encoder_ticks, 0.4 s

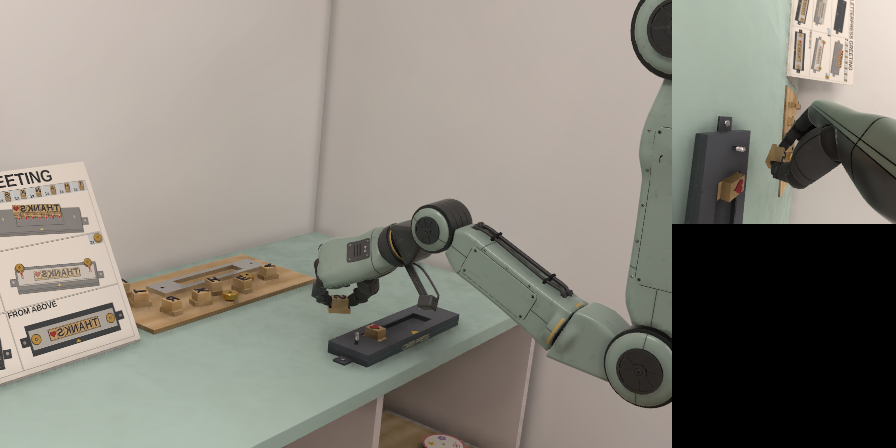R joints -2 -9 122 -2 -57 -57, 577 -17 82, 50 -52 -69, 73 68 0, 11, tips 19 35 148, 22 75 150, 8 54 76, -13 51 68. Torso joints 647. Base. Camera -299 1103 585, 60 -75 -26, -76 -64 8
2029,1948,3438,2025,1400,1394,11,19,35,148,22,75,150,8,54,76,-13,51,68,647,0,0,2048

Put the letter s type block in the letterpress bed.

1940,1960,3427,1686,1297,1769,0,21,53,143,24,58,144,8,54,75,-13,51,67,647,0,0,2048
